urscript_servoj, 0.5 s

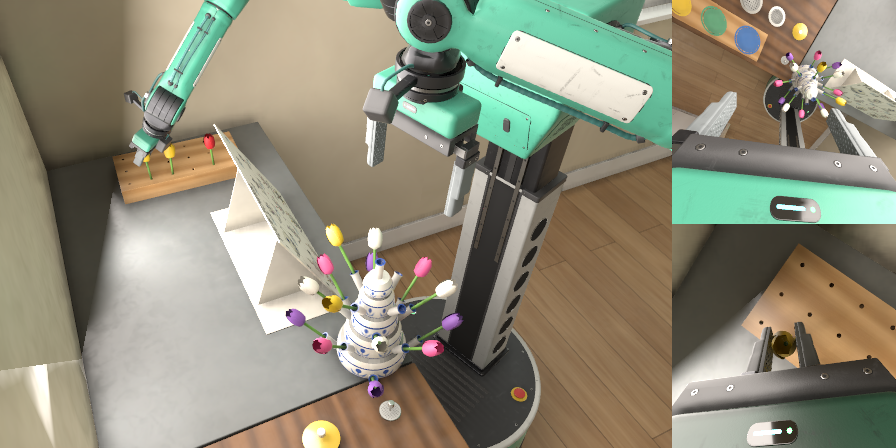R joints 60 78 -101 83 47 -46 100, 482 -724 912, 21 -46 -86, -91 -42 0, 26. L joints 116 40 -89 100 -67 103 -117, 541 178 1419, 1 -1 -100, 0 -100 1, 110. Torso joints 832. Base. Camera 988 508 1862, -51 -52 -69, -73 69 2
servoj([1.0390, 1.3656, -1.7594, 1.4500, 0.8153, -0.8049, 1.7429]) # right
rq_move(195) # right
servoj([2.0272, 0.6974, -1.5500, 1.7453, -1.1681, 1.8017, -2.0419]) # left
rq_move(0) # left
set_torso([0.832])
set_base([0.000, 0.000, 0.0000])

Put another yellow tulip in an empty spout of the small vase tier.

servoj([1.0922, 1.4373, -1.7085, 1.5324, 0.8616, -0.8886, 1.6590]) # right
rq_move(200) # right
servoj([2.0274, 0.6981, -1.5498, 1.7462, -1.1680, 1.8017, -2.0417]) # left
set_base([0.000, 0.000, -0.0001])
